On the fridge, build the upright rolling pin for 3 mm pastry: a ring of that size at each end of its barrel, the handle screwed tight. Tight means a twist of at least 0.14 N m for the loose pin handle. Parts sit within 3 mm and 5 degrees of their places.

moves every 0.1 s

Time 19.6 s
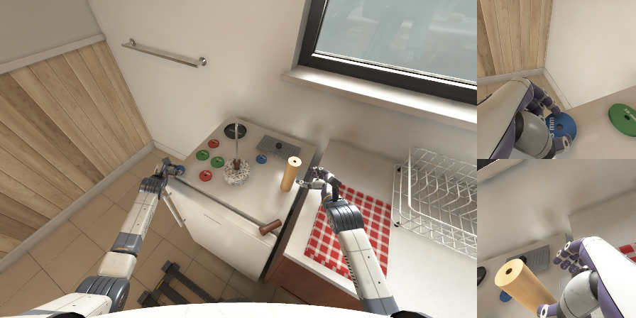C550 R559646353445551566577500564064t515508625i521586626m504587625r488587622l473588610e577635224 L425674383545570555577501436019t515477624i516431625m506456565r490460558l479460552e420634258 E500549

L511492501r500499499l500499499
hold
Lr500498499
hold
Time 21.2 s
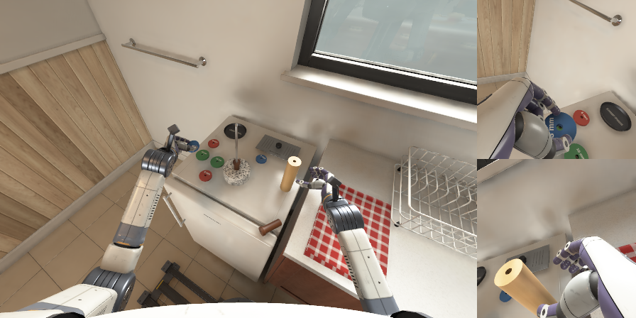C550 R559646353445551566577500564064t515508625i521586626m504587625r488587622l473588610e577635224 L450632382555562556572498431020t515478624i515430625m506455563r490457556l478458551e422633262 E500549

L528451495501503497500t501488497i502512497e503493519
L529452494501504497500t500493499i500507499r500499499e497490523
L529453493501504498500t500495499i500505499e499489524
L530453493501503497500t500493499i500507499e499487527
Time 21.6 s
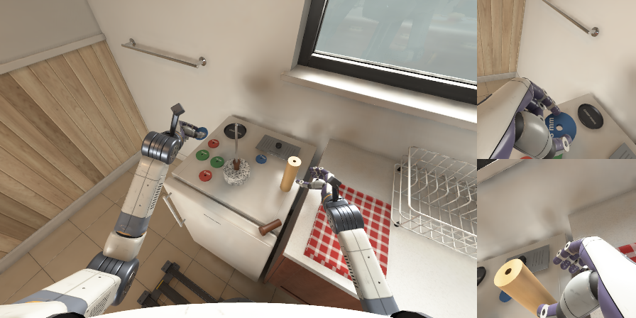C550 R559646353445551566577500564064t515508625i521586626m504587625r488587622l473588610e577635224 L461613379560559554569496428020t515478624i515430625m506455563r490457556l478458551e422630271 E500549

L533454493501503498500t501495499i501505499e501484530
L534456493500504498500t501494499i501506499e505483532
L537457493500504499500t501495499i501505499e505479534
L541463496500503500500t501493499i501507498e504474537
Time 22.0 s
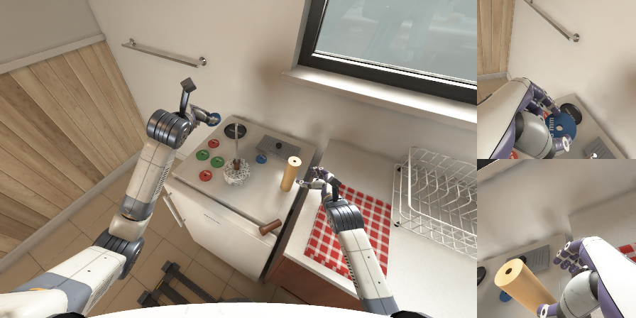C550 R559646353445551566577500564064t515508625i521586626m504587625r488587622l473588610e577635224 L473597377564557552566495425020t515478624i515430625m506455563r490457556l478458551e424623283 E500549

L546473501499502502500t500495499i500505499e502467540
L542493506498501504500t500493499i500507499e504472532
L532514510498500505500t501491498i501508498e502483519
L518529510499499504500t501489498i502510498e501497504
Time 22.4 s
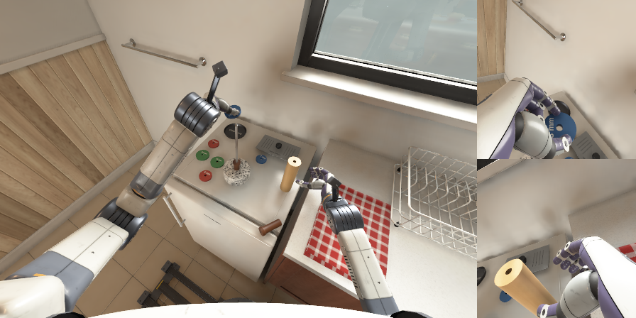C550 R559646353445551566577500564064t515508625i521586626m504587625r488587622l473588610e576635224 L491591378562561550565497424020t515478624i515430625m506455563r490457556l478458551e425613295 E500549

L507530506t500491498i501508498
L501522501500500501500t500493499i500507499
L500511499t500495499i500505499
Lt501495499
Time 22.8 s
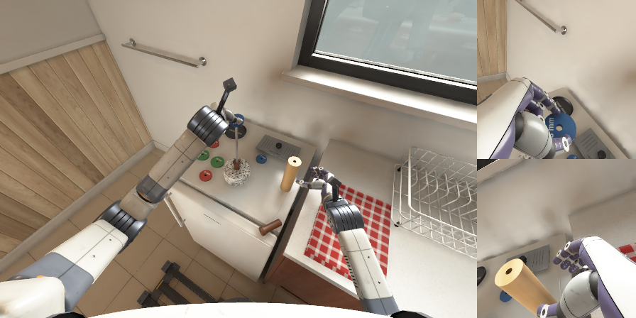C550 R559646353445551566577500564064t515508625i521586626m504587625r488587622l473588610e577635224 L493600380560562550566498425020t515478624i515430625m506455563r490457556l478458551e425615293 E500549

hold
L500500500r500501501
hold
L499500498499500501500
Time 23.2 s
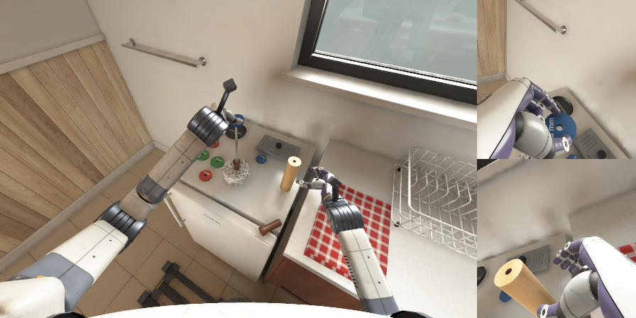C550 R559646353445551566577500564064t515508625i521586626m504587625r488587622l473588610e577635224 L492600380560562550565498424020t515478624i515430625m506455563r490457557l478458551e425615293 E500549

L499500497499500502500
L499501498
L500504499
L500505500
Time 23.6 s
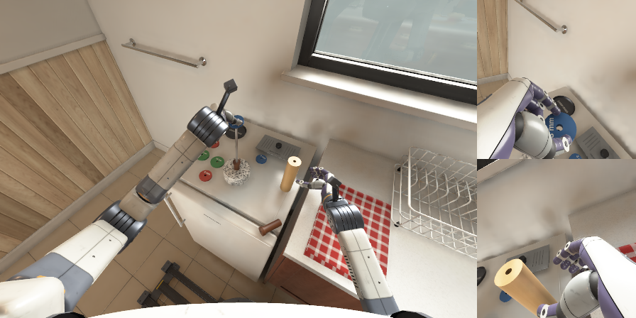C550 R559646353445551566577500564064t515508625i521586626m504587625r488587622l473588610e577635224 L492600379559564550566498424020t515478624i515430625m506455563r490458557l478458551e424615293 E500549

L500505500
L499504499
L499504499
L499503498
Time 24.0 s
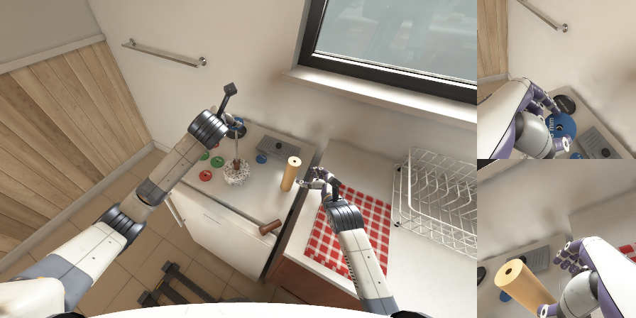C550 R559646353445551566577500564064t515508625i521586626m504587625r488587622l473588610e577635224 L492602379559564550566498425020t515478624i515430625m506455563r490458557l478458551e424616292 E500549

L498502499
L498502499
L499502499
L500502499
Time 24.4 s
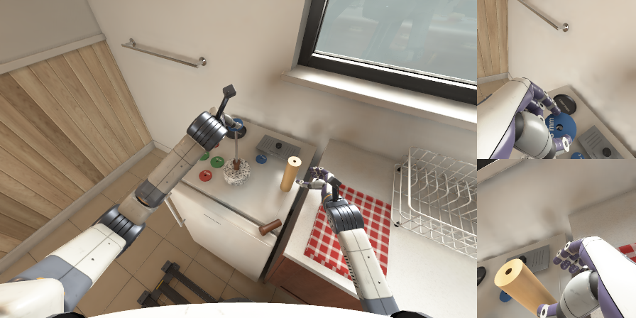C550 R559646353445551566577500564064t515508625i521586626m504587625r488587622l473588610e577635224 L491603378559564550566498424020t515478624i515430625m506455563r490458557l478458551e424616291 E500549

L500502500499500501500
L501501502496500505500
L504501503493500509500
L506500504491500511500
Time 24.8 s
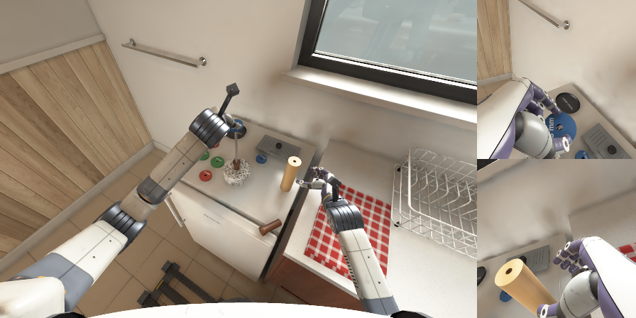C550 R559646353445551566577500564064t515508625i521586626m504587625r488587622l473588610e577635224 L492604379556567548566498425020t515478624i515430625m506455563r490458557l478458551e425614294 E500549

L506500504491500511500
L503499503494500507500
L501500501497500503500
hold
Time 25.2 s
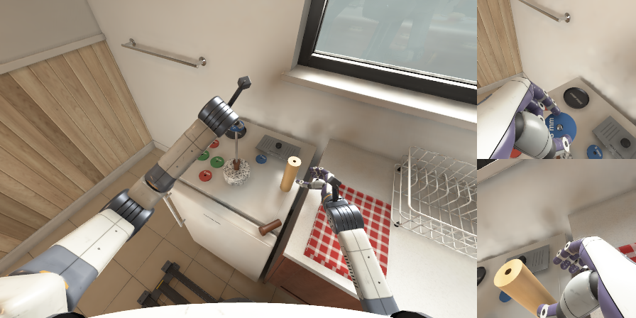C550 R559646353445551566577500564064t515508625i521586626m504587625r488587622l473588610e576635224 L493604379548578540566499425020t515478624i515430625m506455563r490458557l478458551e429610299 E500549

hold
hold
R492499505500499501500 L500511500e495502497
R484500510500498501500 L500523500
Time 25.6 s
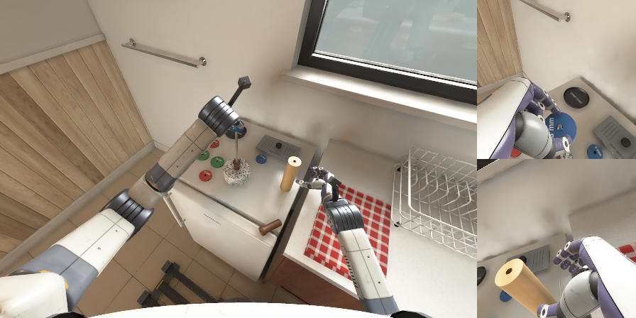C550 R558646353445551566577501564064t515508625i521586626m504587625r488587622l473588610e576635224 L493605380548578540566498425020t515478624i515430625m506455563r490458557l478458551e428610299 E500549

R484508513500499500500 L499539500
R489517513500501499500 L499547501
R489520515e485505513 L500552500e494517482
R486518518500501499500e493503518 L500553500
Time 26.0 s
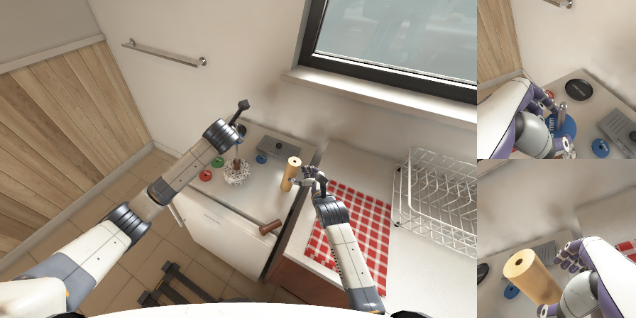C550 R552651359445551566577500564064t515508625i521586626m504587625r488587622l473588610e571637229 L493623380548578540566498425020t515478624i515430625m506455563r490458557l478458551e427616292 E500549

R484517521e500501522 L500553500
R483516522e497501523 L500553500
R484515520e496501521 L500548499
R486512516e497501517 L500541499
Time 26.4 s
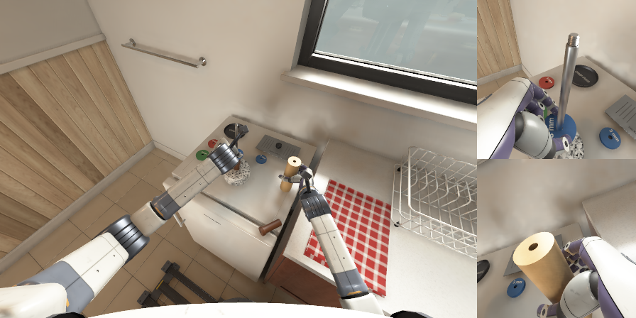C550 R546657366445552566577500564064t515508625i521586626m504587625r488587622l473588610e569638238 L493641380548578540566498425020t515478624i515430625m506455563r490458557l478458551e426621286 E500549

R492507509 L500530500t501493499i501507498r499499499
L500521500t500495499i500505499
R500500500 L500509500
L500503499
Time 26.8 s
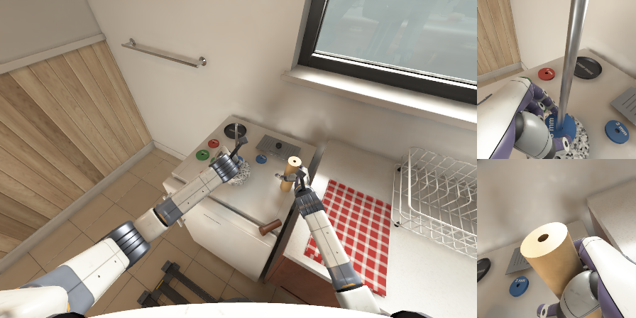C550 R544659369445552566577500564064t515508625i521586626m504587625r488587622l473588610e569638241 L493652380548578540566498425020t515478624i515430625m506455563r489457556l478458551e427623284 E500549

Li501505499
hold
hold
Rt500503500i500496500m500495500r500495500l500498500 Lt500496499i500503499m500500501r500501501l500500501
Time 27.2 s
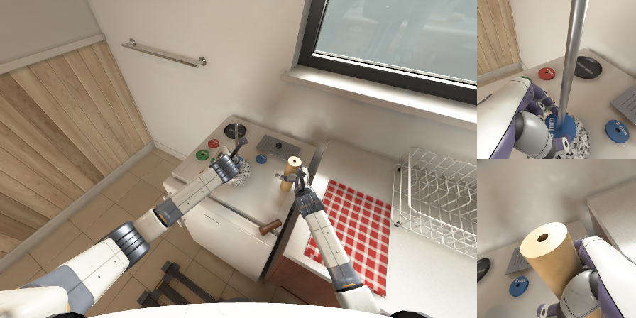C550 R544659369445552566577500564064t515508625i521586626m504587625r488587622l473588610e569638241 L493652379548578540566498425020t515478624i515430625m506455563r489457556l478458551e427623283 E500549

Rl500498500 Lt500501500i500498500m500501505r501502503l500500503
Rt500503500i500496500m500495500r500495500l500499499 Lt500506500i500492500m500501509r500501505l501502507
Rt500503500i500495500m500495500r500495500l499502499 Lt500508501i500490501m500499507r500502508l500501505
Rt500503500m500495500r500495500l499503498 Lm500500506r500501506
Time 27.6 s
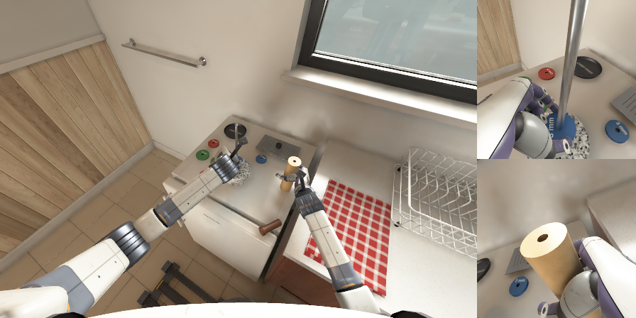C550 R544659369445552566577500564055t515511625i521581626m504581625r488581622l474582611e569638241 L493652379548578540566498425028t515482624i515423625m506456571r490459562l478460557e427623283 E500549

Rt500503500i500495500m500495500r500495500l499506498 Lt500504500r500501504l500500502
Rt500504500i500495500m500495500r500495500l499508498 Lr500500502
Rt500504500i500494500m500495500r500495500
Rt500504500i500494500m500495500r500495500
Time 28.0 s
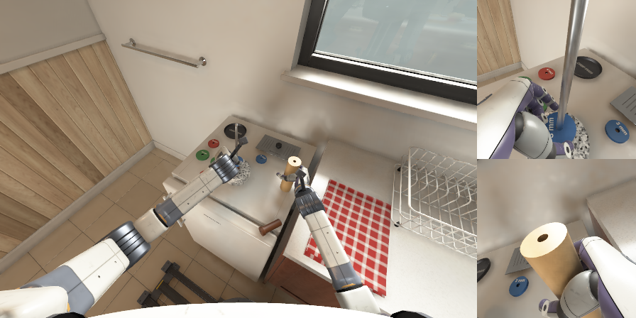C550 R544659369445552566577500564046t515514625i521576626m504575625r488575622l473587610e569638241 L493652379548578540566498425033t515486624i515420626m506456574r490460566l478460559e427623283 E500549

Rt500505500i500494500m500495500r500495500 Ll501501501
Rt500505500i500494500m500495500r500495500
Rt500505500i500494500m500495500r500495500
Rt500505500i500494500m500495500r500495500
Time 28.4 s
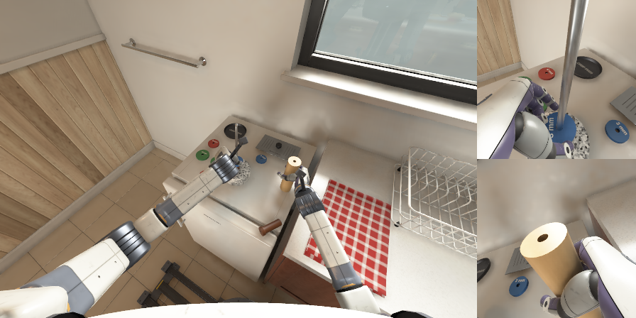C550 R544659369445552566577500564034t515520625i521568626m504569625r488569622l472590609e569638241 L493652379548578540566498425033t515486624i515420626m506457574r490460566l479461560e427623283 E500549

Rt500501500i500494500m500495500r500495500
Ri500493500m500495500r500495500
Ri500493500m500495500r500494500
Ri500493500m500495500r500499500
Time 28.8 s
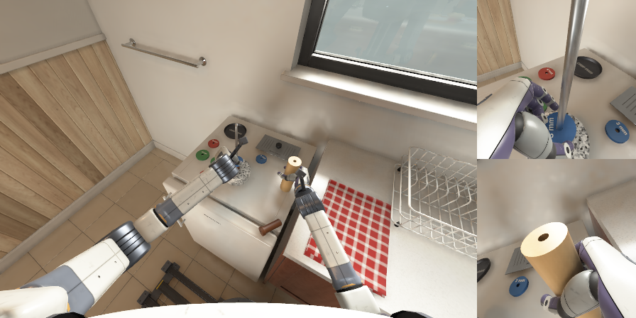C550 R544659369445552566577500564025t515521625i521559626m504562626r488563622l472590609e569638241 L493652379548578540566498425033t515486624i515420626m506457574r490460566l479461560e427623283 E500549

Ri500493500m500494500
Ri500493500m500494500r500501499
Ri500498499m500494500
Ri500497498m500494499
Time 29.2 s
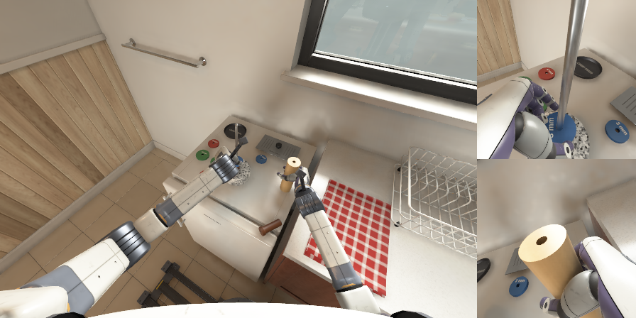C550 R544659369445552566577500564024t515517625i522558628m504555626r488563622l472590609e569638241 L493652379548578540566498425033t515486624i515420626m506457574r490460566l479461560e427623283 E500549

Rt501510499i499489497m500500499
Rt501517498i499486496m500500499r500499500
Rt502521497i499485495m500500499
R500494500t501520497 L497495498
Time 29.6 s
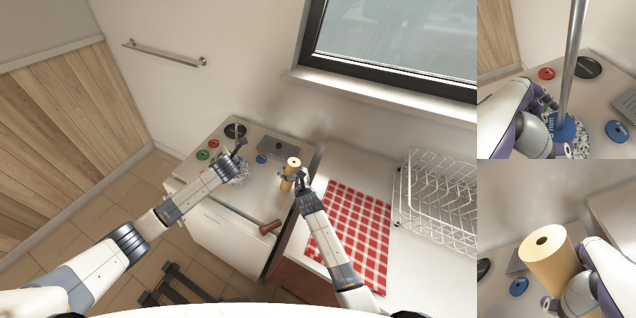C550 R544659369445552566577500564019t515520624i522555627m504552624r488563621l472590609e569638241 L493652379548578540566498425033t515486624i515420626m506457574r490460566l479461560e427623283 E500549

R500482500r500499500 L491486493
R499466501t502516497i498488496 L485477485499501501500
R497453501499499499500e515496511 L482472475499501502500
R495445501499498499500e518494517 L487479465497502505500
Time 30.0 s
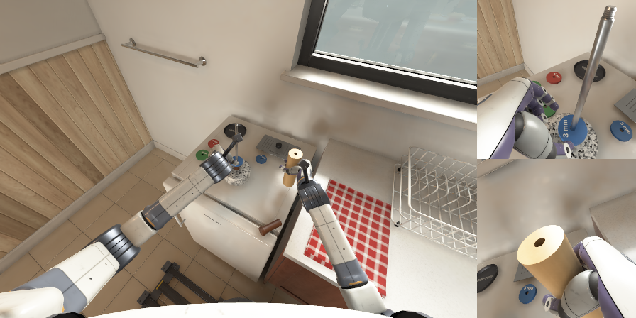C550 R543648369445552566577500564017t513522624i522556627m504552624r488562621l472590609e572637242 L488645374547579539565499424033t515486624i515420626m506456574r490460566l479461560e421623281 E500549

R494442501498498498500e516493522 L496494455495504508500
R494441502498497499500t504515498r500499500e511493527 L504507448493505511500
R494441503498497498500e509492532 L507513445492505512500e496506488
R494441503498497498500e507491535 L508515445491506513500e499506489
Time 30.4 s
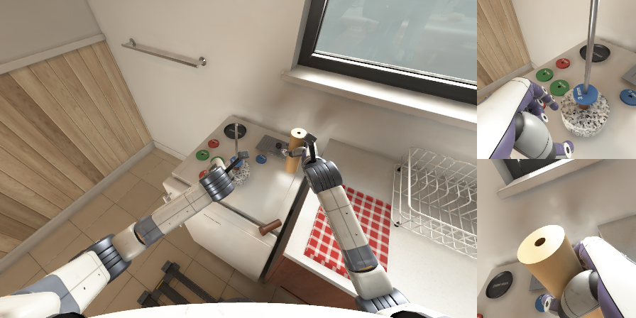C550 R541622370444555562575500567018t514521624i522556627m504552624r488561621l472590609e576634252 L488646352537589529560501420033t515486624i515420626m506456574r490460566l479461560e417625276 E500549

R493441503498498498500e504489539 L508515445492506513500e502507489
R493441503498498498500e502486542 L508516444492506513500e505508488
R493441503498498498500e500483545 L509515444492505513500e507508489
R491442503498497498500e496480548 L509515445491505512500e510508489
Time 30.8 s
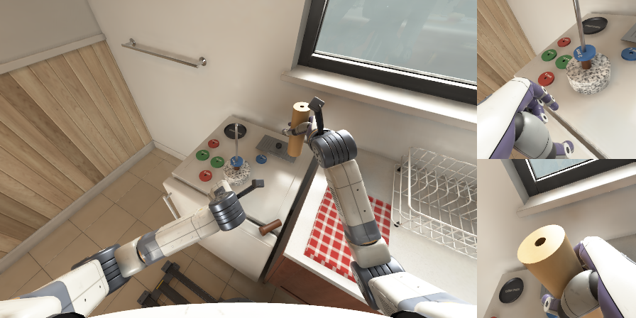C550 R538600371444558559573500569018t514521624i522556627m504552624r488561621l472590609e577629269 L490652330522596517554502416033t515486624i515420626m506456574r490460566l479461560e418628271 E500549

R487443505498497499500e491477550 L509515445491506512500e511509489
R479447507498497498500e485473552 L508516445492506513500e513509488
R470452511498497498500e478470551 L508515446492506513500e515508488
R460461513497497498500e480467547 L507514452493504511500e516510483
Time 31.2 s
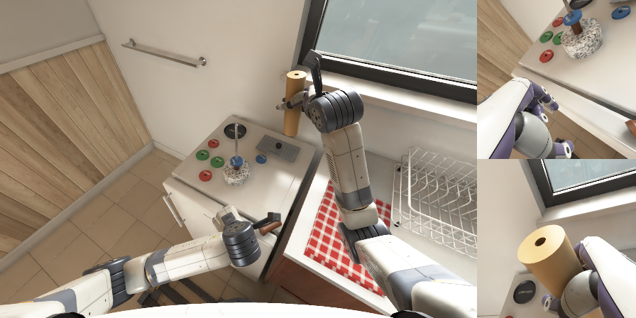C550 R529580374443561556570500572018t514521624i522556627m504552624r488561621l472590609e572619288 L493658308507600505547501412033t515486624i515420626m506456574r490460566l479461560e422631267 E500549

R453471516497497498500t504515498i498485495r500499500e490462543 L506511462494504509500e518514470
R448482517498497498500e493462537 L504508474496503506500e517514466
R447492518498498498500e492465531 L502503487e510508478
R445498518498498498500e491465528
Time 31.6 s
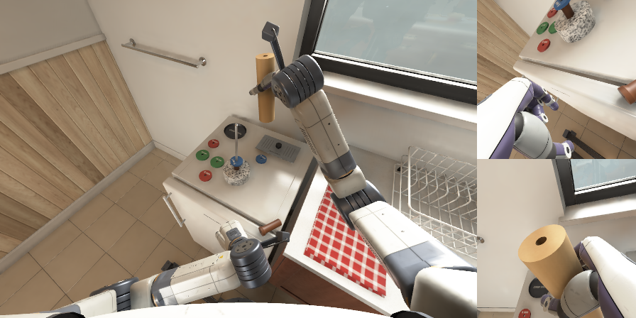C549 R508573381443564552567500574019t516520624i521557627m504552624r488560621l472590609e567605304 L494660299500600500544501410033t515486624i515420626m506456574r490460566l479461560e428636256 E500549

R444500519498498498500e491461527 L500500501
R447504519498498499500e489463524
R453510516499498499500e482475516
R466517511499498499500e482493506
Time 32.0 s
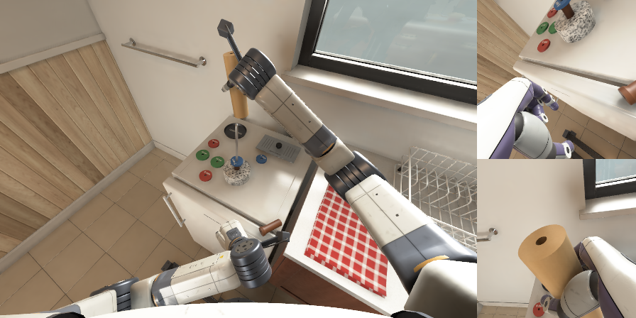C550 R488576387444567549566500575019t516520624i521557627m504552624r488560621l472590609e562591313 L494661299500600500544500410033t515486624i515420626m506456574r490460566l479461560e428636256 E500549

R481523505e490506498
R495520502
R500512500
hold
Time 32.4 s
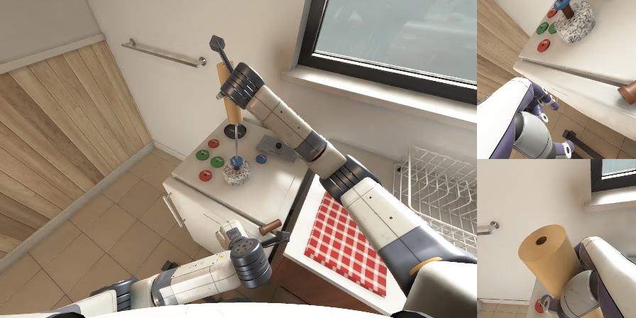C550 R485582388443567548565500576019t516520624i521557627m504552624r488560621l472590609e559593312 L494660299500600500544500410033t515486624i515420626m506456574r490460566l479461560e428636256 E500549

hold
hold
hold
hold
Lt500503500i501496500m500500504
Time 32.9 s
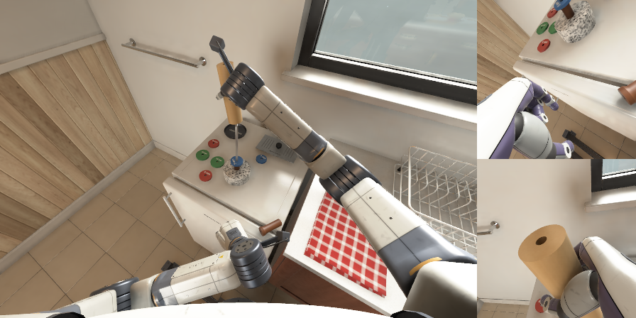C550 R485582388443567548565500576019t516520624i521557627m504552624r488560621l472590609e559594312 L494660299500600500544500410033t515486624i515420626m506456574r490460566l479461560e428636256 E500549

Rt501516497i499484494r500499500 Lt500511502i503488501m499498521
Lt500519501i505480500m498478542
Lt500521498i506480498m500445544
Lt500515497i506487497m501447528
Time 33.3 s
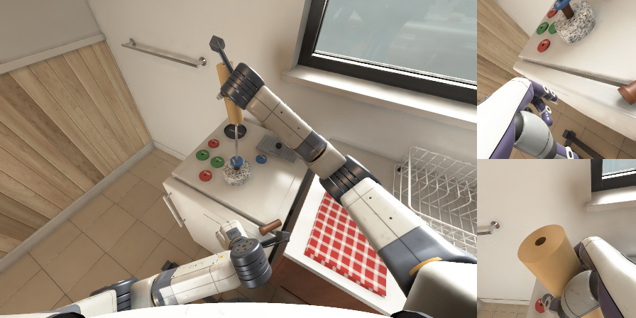C550 R485582388443567548565500576014t515522623i521551625m504552624r488560622l472590609e559594312 L494660299500600500544500410072t515505625i520400626m504435617r490460566l479461560e428636256 E500549

Rt503514498i499491497r500498499 Lm502464510
Lm501482500
hold
Lm500495499
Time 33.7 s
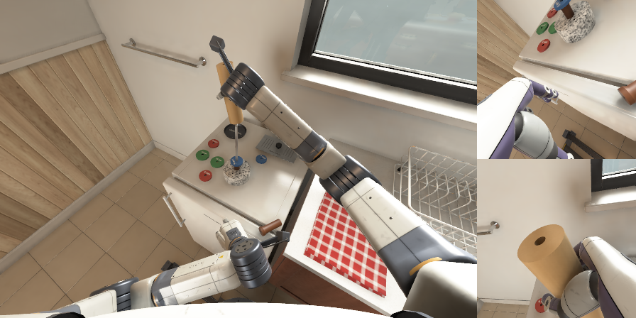C550 R485582388443567548565500576015t515522623i522553626m504552624r488560621l472590609e559594312 L494660299500600500544500410096t515512623i524398626m506397626r490460566l479461560e428636256 E500549

R501500500499500500500 Lt500484502i500509500m500512500
R501502501 Lm500512500
R502504501499501499500 Lt500486501i500509500m500512500
R501505501499501499500 Lt500491499i500508499m500512500
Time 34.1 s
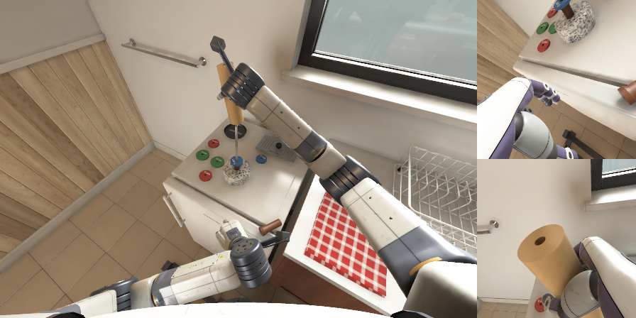C550 R486583389443567548565501576015t515522624i522553626m504552624r488560621l472590609e559594312 L494660299500600500544500410075t515497625i523408626m506406625r490460566l479461560e428636256 E500549

R500505500 Lt500491499i500510499m500512500
R500505500 Lt500489500i500510500m500512500
R500505499 Lt500495500i500510500m500505500
R500504500 Lt500497500i500505500m500505500
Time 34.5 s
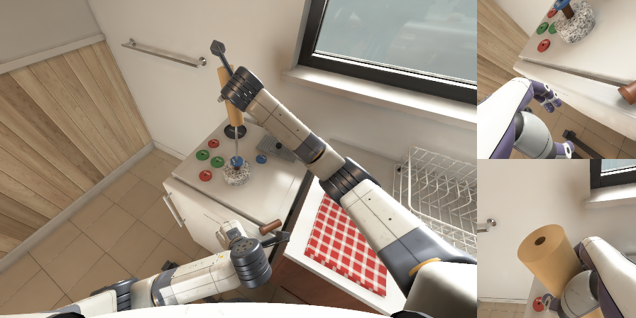C550 R486585389444568548566501576015t515522624i522553626m504552624r488560621l472590609e559595311 L494660299500600500544500410053t515487624i523418625m506419625r490460566l479461560e428636256 E500549

R500504500 Lt500497500i500504500m500504500
R499503501 Lt500501500i501500500m500501500
R499503501 Lt500496500i500503500m500502500r500500499l500500499
R498501501 Lt500498500i500501500m500501500r500500499l501500500
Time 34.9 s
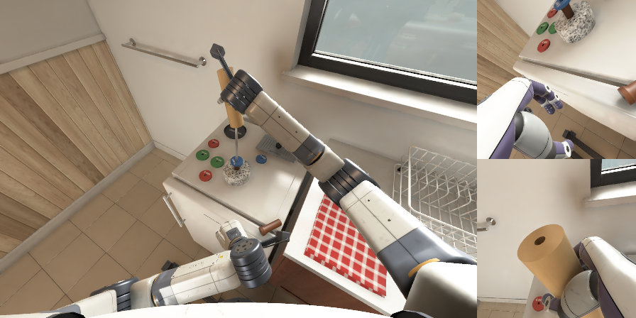C550 R485587389444568548566501575015t515522624i522553626m504552624r488559621l472590609e559595311 L494660299500600500544500410047t515485624i524423625m506422625r490460566l479461559e428636256 E500549

R499501501 Lt500495499i500503499m500503499l500500499
R499501500 Lt500499500i500499500m500501500r500500501l500500501
R499501500 Li500499500
R499502500 Lt500502500m500499500
